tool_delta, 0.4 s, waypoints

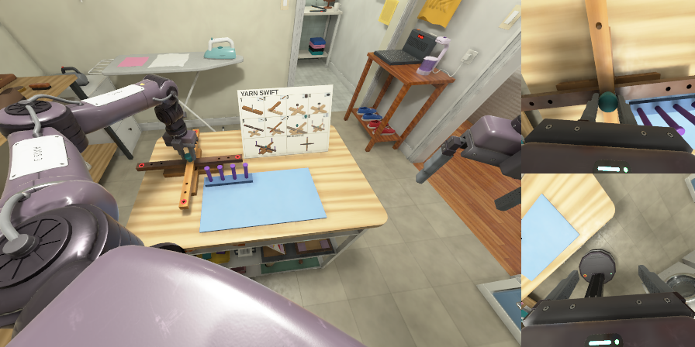R 356 269 185, 0 100 0, 88 0 -47, 110. L -298 547 536, 1 100 0, 100 -1 -8, 32. Base. Head 28 51. Camera 645, 0 77 63, 100 0 0

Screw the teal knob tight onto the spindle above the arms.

R500500500 L500500504500500598494 B500500500
